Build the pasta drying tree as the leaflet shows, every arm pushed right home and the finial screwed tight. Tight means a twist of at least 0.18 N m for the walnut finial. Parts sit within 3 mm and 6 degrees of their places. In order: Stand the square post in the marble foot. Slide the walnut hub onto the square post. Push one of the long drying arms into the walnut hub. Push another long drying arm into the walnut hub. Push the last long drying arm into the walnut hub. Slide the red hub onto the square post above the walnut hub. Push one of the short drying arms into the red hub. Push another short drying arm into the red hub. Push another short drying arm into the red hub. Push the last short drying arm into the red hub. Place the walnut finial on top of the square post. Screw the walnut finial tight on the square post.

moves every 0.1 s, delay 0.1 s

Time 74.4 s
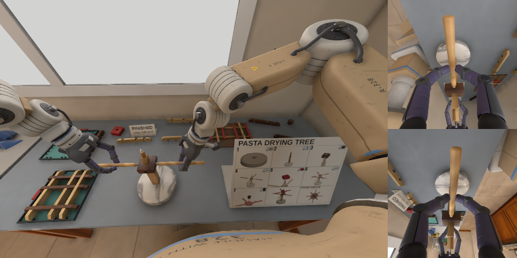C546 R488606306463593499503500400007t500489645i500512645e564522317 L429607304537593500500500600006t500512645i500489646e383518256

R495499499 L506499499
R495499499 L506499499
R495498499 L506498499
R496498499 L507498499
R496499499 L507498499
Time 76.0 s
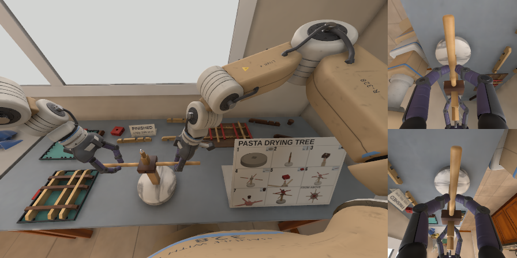C546 R484607306463593499503500400007t500489645i500512645e560522317 L433607305536593500499500600006t500512645i500489646e384519257

R499498499
hold
hold
R500500499500500503500 L501500499500500498500
R502502499500500505500 L500501499500500496500
L500501499
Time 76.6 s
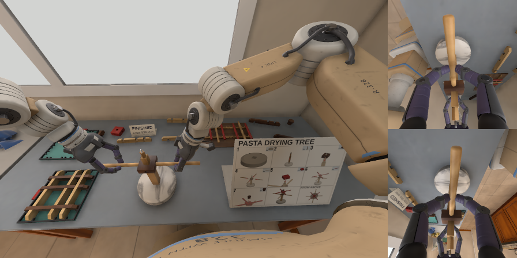C546 R484607306461592499503500400007t500489645i500512645e560523318 L433607305538592500499500600006t500512645i500489646e384519257

hold
hold
L501499498
hold
Rt500508496i500486494 Lt500491496i500513495
Rt500499500i500499500 Lt500500501i500501500
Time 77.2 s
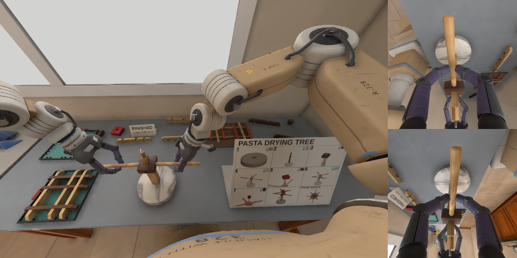C546 R484607306460591499503500400007t500489645i500512645e562524318 L433607304540592500499500600006t500512645i500489646e382520256

Rt500498500i500502500 Lt500502500i500498500
Rt500497500i500504500 Lt500504500i500496500
Rt500497500i500504500 Lt500504499i500496499
hold
Rt500497500 Li500496500
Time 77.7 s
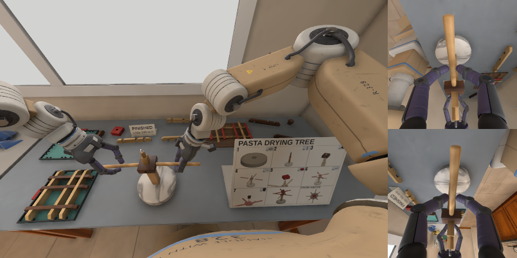C546 R484607306460591499503500400014t500485645i500515646e562524318 L433607304540592500499500600015t500516645i500485646e382520256

Ri500502500 Lt500501501
R502495499t500498501 L500495499t500501501
R505488499t500498501i500502501 L497488499t500501501
R507475499 L495475499
R508461499 L494460499t500501500
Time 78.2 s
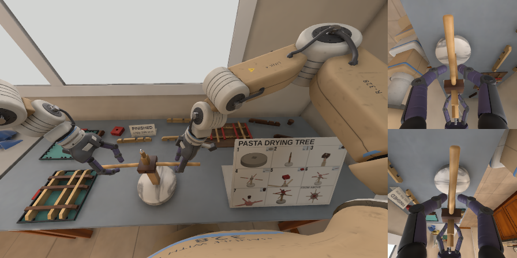C546 R485605306460591499503500400021t500481646i500518646e563523318 L432605304540592500499500600020t500519646i500482646e382519255

R507451499 L495450498
R504445499 L498445498
R502451498e506471486 L500452499
R501464499 L501465499
R500479499500500500500 L501479499
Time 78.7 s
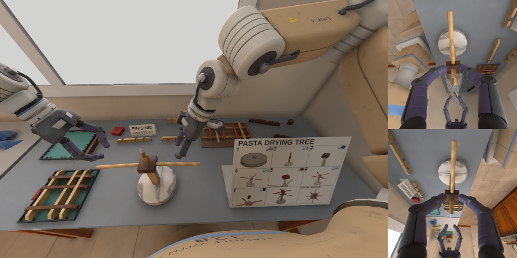C546 R487582306459591499503500400022t500481646i500519647e569508312 L429582304540592501499499600022t500520646i500482646e383507249

R500491499 L501491499
hold
L501499499
hold
hold
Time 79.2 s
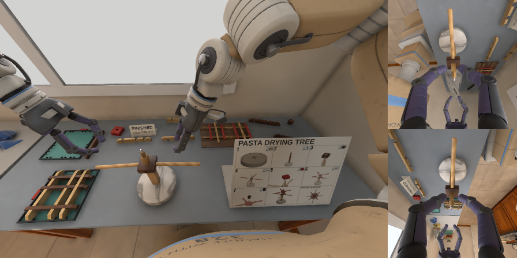C546 R487577306459591499503500400022t500481646i500519647e570505310 L430577304540592500499500600022t500520646i500482646e385504249

hold
L502499499
R502499499
hold
R501499499
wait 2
B501497494
